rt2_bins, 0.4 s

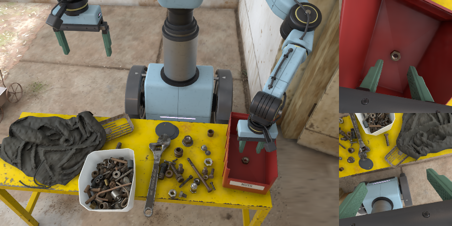R 470 -230 403, 0 0 -100, 0 -100 0, 110. L 540 268 85, -1 0 -100, 2 -100 0, 46. Camera 1082 63 853, -66 -7 -75, -9 100 -2

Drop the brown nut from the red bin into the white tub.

0 128 128 128 128 128 128 0 127 128 86 128 128 128 149
